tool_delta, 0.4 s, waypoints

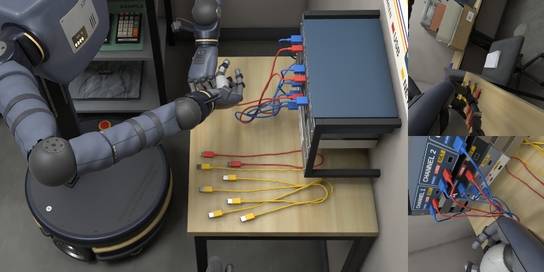R 36 1171 964, 14 1 99, 67 73 -10, 12, tips 15 28 125, 15 66 126, 7 43 74, -10 40 66, -21 39 60. L -21 1324 997, 33 89 -31, 47 13 87, 0, tips 18 -35 106, 21 -54 108, 7 -45 62, -10 -42 56, -22 -42 51. Camera 1394, -2 84 55, 100 3 0

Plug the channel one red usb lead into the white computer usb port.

R464516487505476480501t500500500i500500500m500501500r500500500l500500500 L492497490518504526500t501491495i499508494m500500500r500500500l501501501
